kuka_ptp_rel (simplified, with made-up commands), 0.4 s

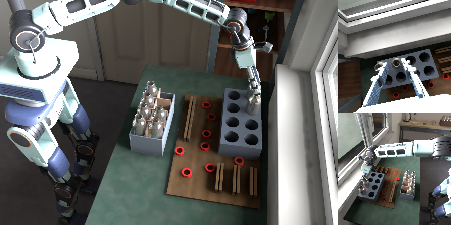R joints -31 69 -44 50 46 50 -8, 799 165 229, 41 2 -91, 6 -100 0, 46. Torso joints 452. Base. Camera 669 -811 1101, -13 65 -75, 98 21 1

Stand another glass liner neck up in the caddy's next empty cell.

PTP_REL {A1 0.09, A2 0.46, A3 0.19, A4 -0.28, A5 0.01, A6 -0.27, A7 0.15}
